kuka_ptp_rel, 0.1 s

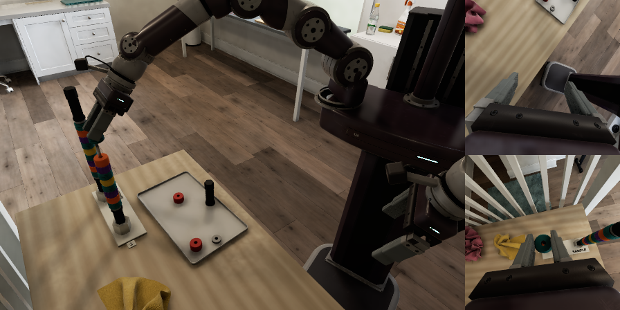R joints 44 51 1 69 40 27 124, 579 -595 365, 62 -20 -76, -31 -95 -1, 33. L joints -6 31 -3 117 37 41 77, 421 59 327, -5 -40 -92, -98 -16 12, 94. Torso joints 812. Base. Camera 873 60 763, -63 -49 -60, -61 79 0

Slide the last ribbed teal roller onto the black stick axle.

R: PTP_REL {A1 -0.06, A2 0.87, A3 -0.47, A4 -0.94, A5 -1.36, A6 0.82, A7 1.50}
R: GRIP(0.0)
